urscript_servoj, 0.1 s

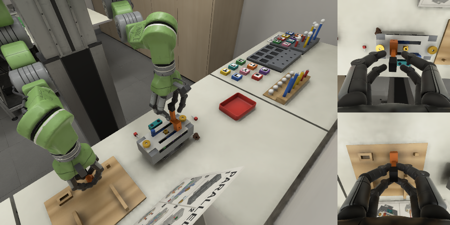R joints 4 -7 49 65 121 146 28, 485 -224 72, -8 0 -100, 0 100 0, 6, tips 19 -10 147, 18 12 146, -18 7 147, -18 -5 147. L joints -16 -14 77 48 124 140 -128, 502 85 150, 4 2 -100, 0 -100 -2, 32, tips 18 24 147, 18 -24 146, -18 -24 146, -18 24 146. Torso joints 747. Base. Camera 857 -203 582, -56 45 -69, 66 75 -6
servoj([0.0644, -0.1147, 0.8604, 1.1290, 2.1168, 2.5489, 0.4815]) # right
rq_move(243) # right
set_thumb([0.019, -0.010, 0.147]) # right
set_index([0.018, 0.012, 0.146]) # right
set_middle([-0.018, 0.007, 0.147]) # right
set_ring([-0.018, -0.005, 0.147]) # right
servoj([-0.2793, -0.2375, 1.3391, 0.8373, 2.1721, 2.4394, -2.2376]) # left
rq_move(190) # left
set_thumb([0.018, 0.024, 0.147]) # left
set_index([0.018, -0.024, 0.146]) # left
set_middle([-0.018, -0.024, 0.146]) # left
set_ring([-0.018, 0.024, 0.146]) # left
set_torso([0.747])
set_base([0.000, 0.000, 0.0000])

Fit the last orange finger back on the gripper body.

rq_move(255) # right
set_thumb([0.019, 0.011, 0.135]) # right
set_index([0.018, -0.019, 0.129]) # right
set_middle([-0.018, -0.022, 0.128]) # right
set_ring([-0.018, 0.025, 0.127]) # right
rq_move(191) # left
set_base([0.000, 0.000, -0.0003])
